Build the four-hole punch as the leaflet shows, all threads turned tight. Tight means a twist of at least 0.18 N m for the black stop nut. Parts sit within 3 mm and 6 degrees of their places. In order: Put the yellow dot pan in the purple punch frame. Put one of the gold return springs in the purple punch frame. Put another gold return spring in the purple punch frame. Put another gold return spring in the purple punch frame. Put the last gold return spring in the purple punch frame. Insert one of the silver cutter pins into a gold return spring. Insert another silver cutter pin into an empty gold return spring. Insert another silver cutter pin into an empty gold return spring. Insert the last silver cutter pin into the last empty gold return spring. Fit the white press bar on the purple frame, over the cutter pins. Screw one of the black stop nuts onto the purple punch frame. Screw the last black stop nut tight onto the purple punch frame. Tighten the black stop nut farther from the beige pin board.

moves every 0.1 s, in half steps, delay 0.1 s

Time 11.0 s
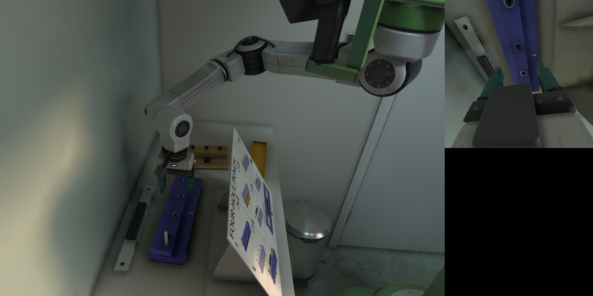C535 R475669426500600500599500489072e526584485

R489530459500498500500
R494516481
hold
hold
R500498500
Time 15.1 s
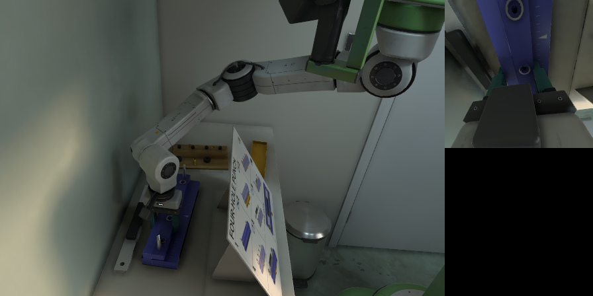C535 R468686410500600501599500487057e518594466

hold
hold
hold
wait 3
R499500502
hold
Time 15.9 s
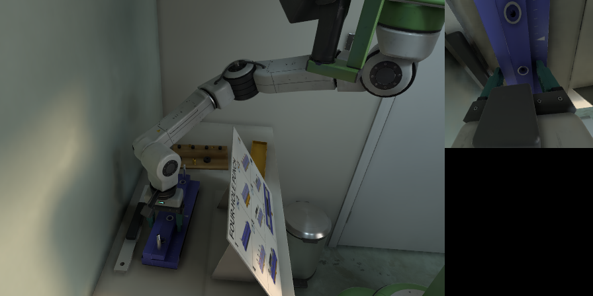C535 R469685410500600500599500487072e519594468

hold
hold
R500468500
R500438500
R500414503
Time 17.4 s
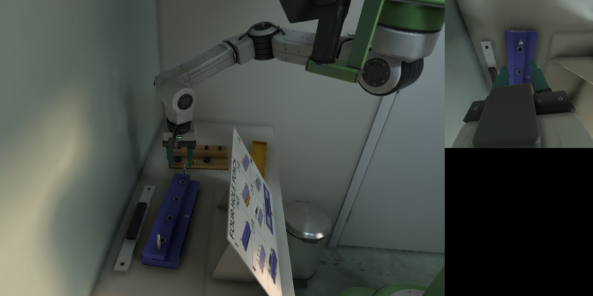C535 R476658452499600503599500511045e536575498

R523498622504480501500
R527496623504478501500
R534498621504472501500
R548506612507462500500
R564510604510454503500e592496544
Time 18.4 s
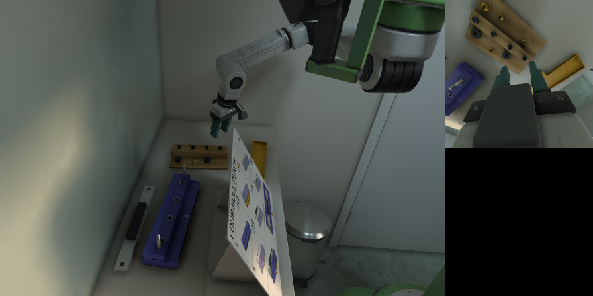C535 R508663503484598511561501579045e583569523

R605528494507432510500
R583522490503446510500
R558514493501464508500
R530508497500482503500
R510502497500494500500
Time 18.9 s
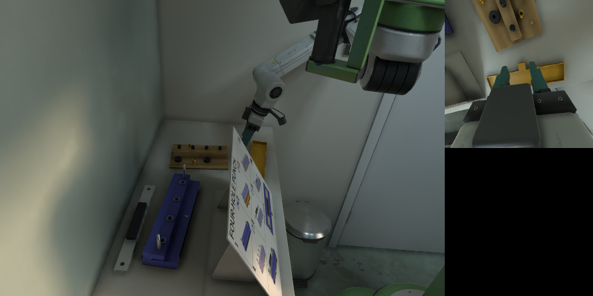C535 R530668502471596505517500599045e610566524

hold
hold
R499522502
R500544503
R500558503
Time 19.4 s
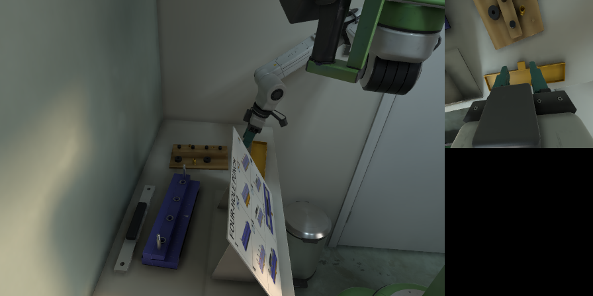C535 R531672502471596504516500599045e611567524

R499562502e492554497
R499554502
R500538500
R500518500
R500506500
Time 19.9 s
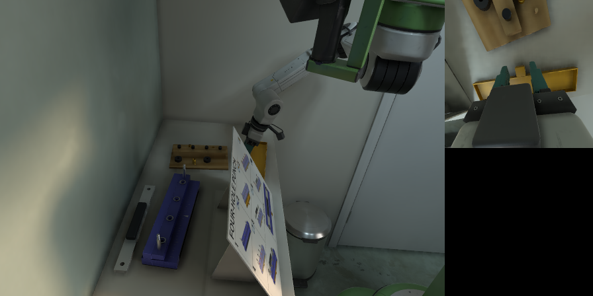C535 R530685502471596504516500599045e609578523

hold
hold
R500506500
R502512501
R502518501
R500520500
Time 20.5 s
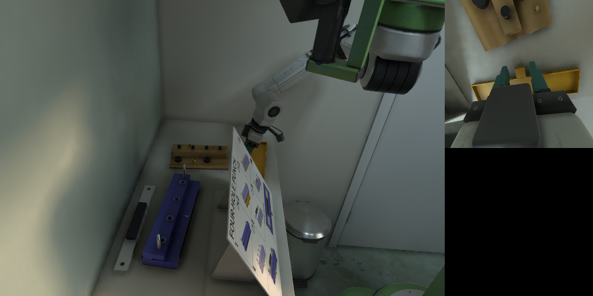C535 R530687503471596504516500599045e608580523

R500520497
R501516498
hold
R500502500
hold
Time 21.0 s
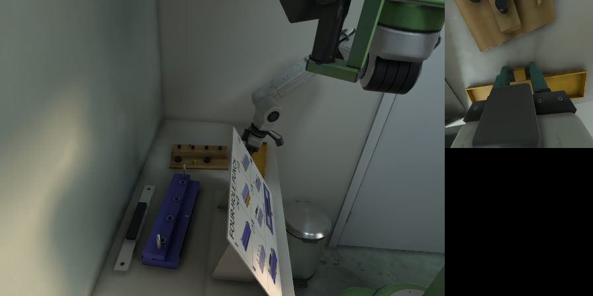C535 R531691502471596504516500599045e608583523

R500500500500500500460
R500498500500500500460
R500498500500500500460
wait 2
R500500500500500500464
hold
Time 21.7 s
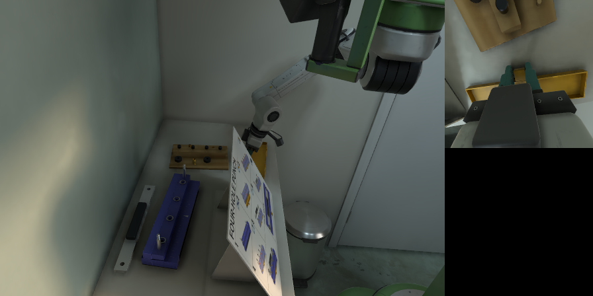C535 R531691503471596504516500599024e608583523

hold
hold
hold
R500478500
R500458500
R500450500
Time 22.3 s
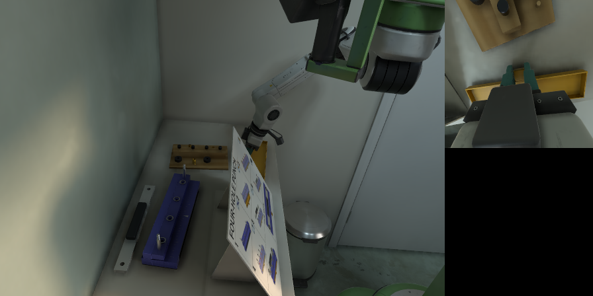C535 R530687503471596505516500599023e608579523

R501458498e513474502
R500474500e512486501
Re504494501
hold
hold
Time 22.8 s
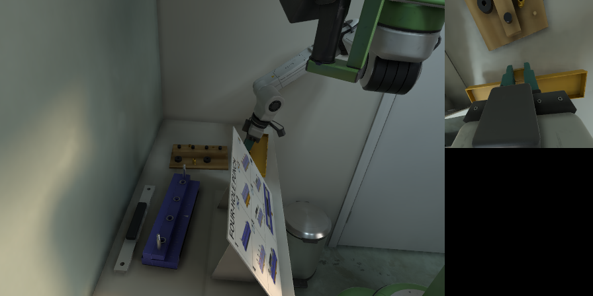C535 R530681503471596504516500599023e610575524

R499472502500504500500
R495442504500512500500
R482426511500532500500
R467428517500552500500
R455440526501570498500
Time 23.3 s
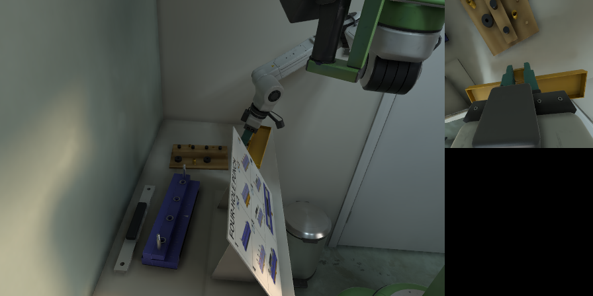C535 R527668505473596511537500593023e609569524

R451456528501584498500
R449466521500588500500e439522501
R452472511502590501500
R454478495502590501500
R453482482500590500500
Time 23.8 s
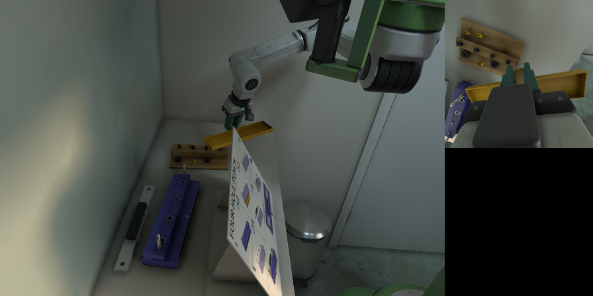C535 R515659509487596526589500545023e596572524

R455488466500588500500
R458492453500588500500
R457496440500590500500
R458498436502590501500e414540465
R459500431502588501500
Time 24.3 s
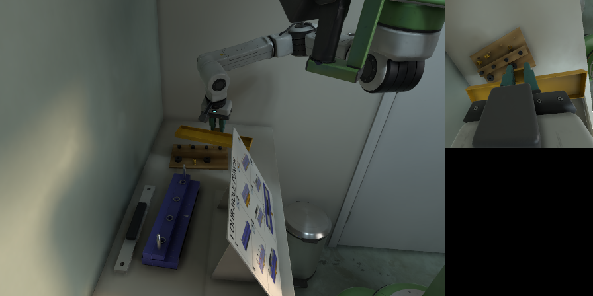C535 R503657498511596527594499465023e571578519

R459500429500588500500
R456498422499588502500
R460498414500588500500e435522456
R466500399502582501500e438512456
R470500384502572501500
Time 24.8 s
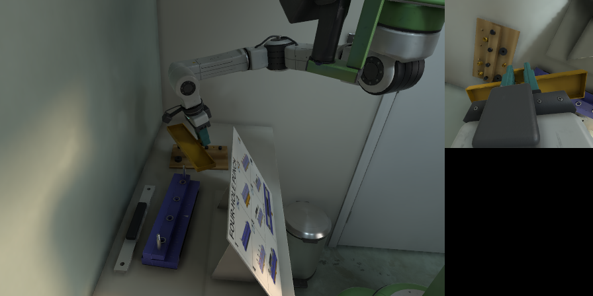C535 R491657474528595510533500406023e548588505

R481500376499556502500
R491500376499542502500
R501498376500528500500
R506498376500520500500
R506500379500518500500
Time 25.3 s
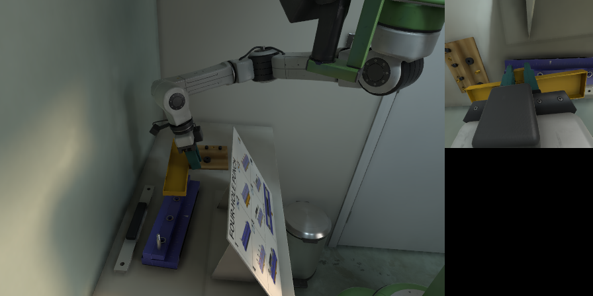C535 R489657444530595500499500400023e538593495

R507500388500518500500
R506498412500512500500
R505498441500508500500
R500500470
R500500490
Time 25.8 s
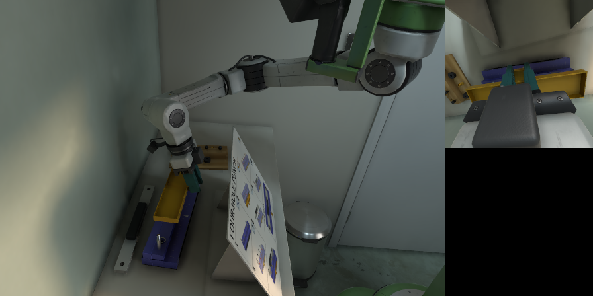C535 R491657421530595497488501401023e529596484

hold
hold
Re498490503
Re491462508
Re484438508
Re482432504
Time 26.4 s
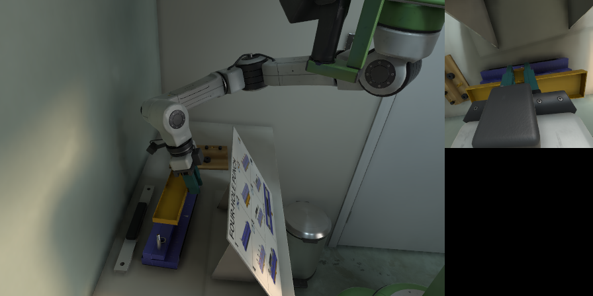C535 R490657420530595497488501401023e528593483

Re483432500
Re482430494
Re483432490
Re484430485
Re483434482
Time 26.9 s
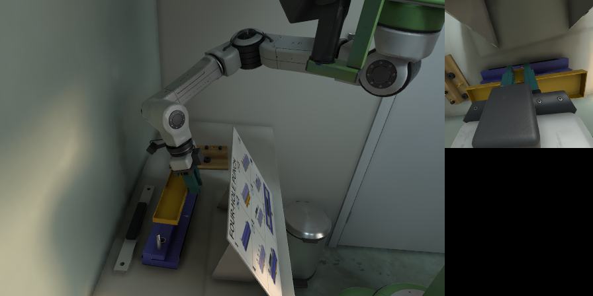C535 R490657420530595497488501401023e523575483

hold
R500498500499502502500
hold
R500498500500500500500
hold
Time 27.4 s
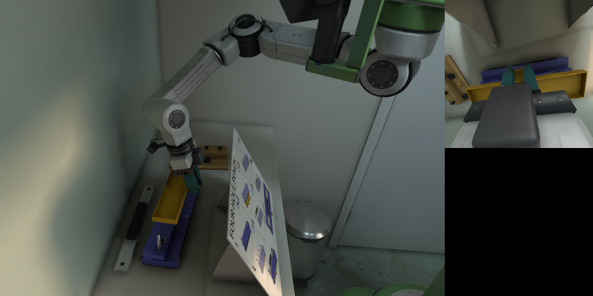C535 R490657421529596496487500401023e521566481

hold
R520520497e496484495
R541544496
R552556494
R553560493
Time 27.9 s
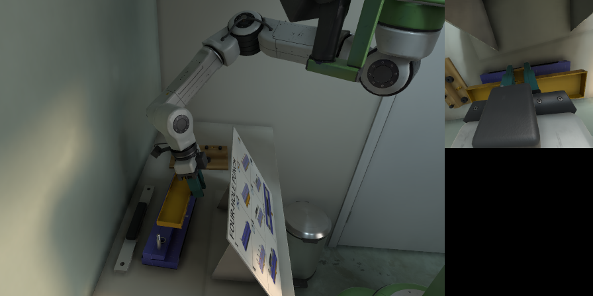C535 R496663420529596497487500401023e521567480

R548558493
R544558495
R535556497
R528556496
R515550496
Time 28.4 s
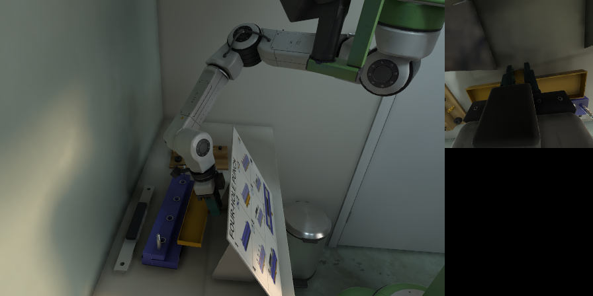C535 R506677419529596497487500401023e521574480

R508544499
R503538500
R502534501
R500520500
R500506500
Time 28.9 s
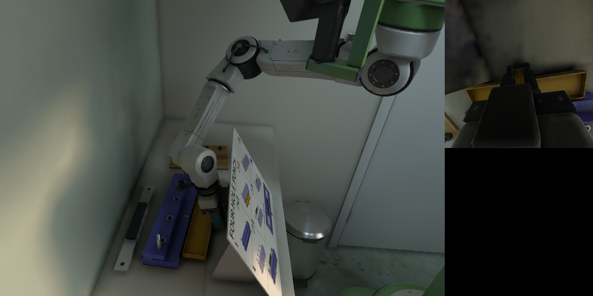C535 R509689418529595497487500401023e521582478

hold
hold
R494500501
R487500500
R483500500
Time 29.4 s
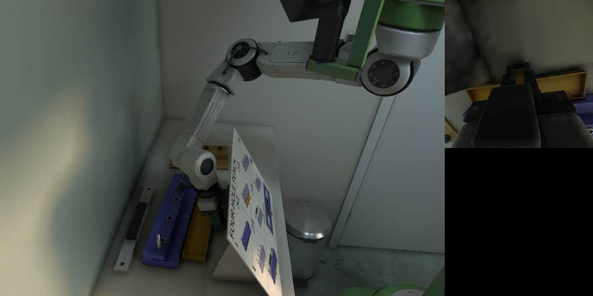C535 R508690418529596497487500401023e521583478

R482498501
hold
hold
R500500500
hold
R497500500
